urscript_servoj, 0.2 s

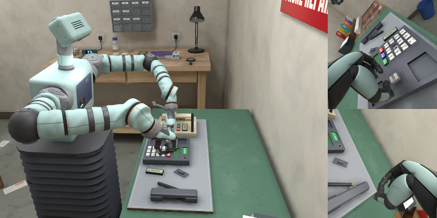R joints 74 99 -65 108 116 -57 19, 495 -360 213, 0 0 -100, 91 42 0, 0, tips 15 33 90, 16 42 91, 6 37 57. L joints 85 44 -84 97 106 -46 -1, 474 -2 71, 0 0 -100, -19 98 0, 11, tips 14 -22 90, 15 -56 91, 5 -36 62. Torso joints 258. Base. Camera 578 -1141 756, -10 90 -43, 99 10 -3
servoj([1.2846, 1.7211, -1.1354, 1.8872, 2.0200, -0.9870, 0.3234]) # right
rq_move(255) # right
set_thumb([0.015, 0.033, 0.090]) # right
set_index([0.016, 0.042, 0.091]) # right
set_middle([0.006, 0.037, 0.057]) # right
servoj([1.4790, 0.7690, -1.4619, 1.6870, 1.8483, -0.8070, -0.0163]) # left
rq_move(219) # left
set_thumb([0.014, -0.022, 0.090]) # left
set_index([0.015, -0.056, 0.091]) # left
set_middle([0.005, -0.036, 0.062]) # left
set_torso([0.258])
set_base([0.000, 0.000, 0.0000])

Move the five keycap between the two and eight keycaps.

servoj([1.2851, 1.7219, -1.1352, 1.8886, 2.0200, -0.9871, 0.3241]) # right
set_thumb([0.015, 0.035, 0.089]) # right
set_index([0.017, 0.040, 0.090]) # right
servoj([1.4441, 0.7523, -1.4218, 1.6415, 1.9529, -0.8555, -0.1914]) # left
rq_move(220) # left
set_middle([0.005, -0.036, 0.063]) # left
set_base([0.000, 0.000, 0.0001])
